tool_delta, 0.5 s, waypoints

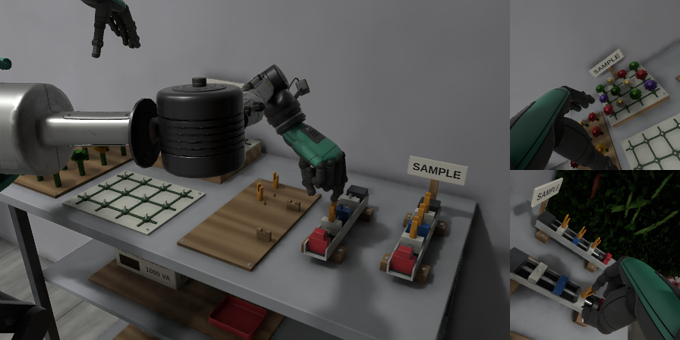R 123 403 747, 5 100 0, 83 -4 -55, 18, tips 15 24 124, 14 71 126, 7 44 74, -10 40 66, -22 39 60. L -296 177 984, 0 100 0, -45 0 -89, 96, tips 15 12 123, 21 -106 124, 4 -106 125, -13 -107 122, -28 -104 102. Base. Camera 514, 0 43 90, 100 1 0

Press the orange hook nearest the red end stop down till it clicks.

R496499522505496500498t500500500i500496500m500500500r500500500l500501500 L503498501500500500500 B500500500
